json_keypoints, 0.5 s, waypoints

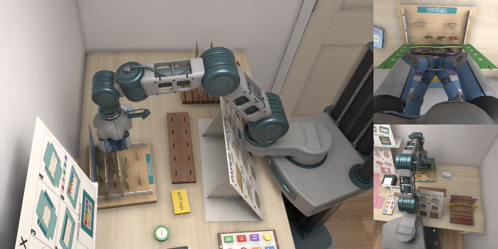R 641 -199 991, -3 0 -100, 84 54 -2, 3, tips 0 -11 157, 11 0 156, 0 11 157, -11 0 157. Base. Camera 776 471 2017, -29 -52 -80, -91 40 7
{"arm": {"points": [645.0, -199.4, 1110.9, 631.7, -205.0, 991.2, 651.1, -192.6, 990.7], "thumb": [0.0, -10.7, 156.8], "index": [11.1, 0.0, 156.4], "middle": [0.0, 11.3, 156.6], "ring": [-11.3, 0.0, 156.9]}, "base": [0.0, 0.0, 0.000]}

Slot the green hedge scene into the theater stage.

{"arm": {"points": [645.9, -202.1, 1104.9, 633.8, -206.6, 985.2, 651.0, -196.3, 984.7], "thumb": [0.0, 7.6, 145.8], "index": [-14.7, 0.0, 138.4], "middle": [-1.0, -15.7, 138.6], "ring": [16.1, 0.0, 138.6]}, "base": [0.2, 0.0, 0.000]}
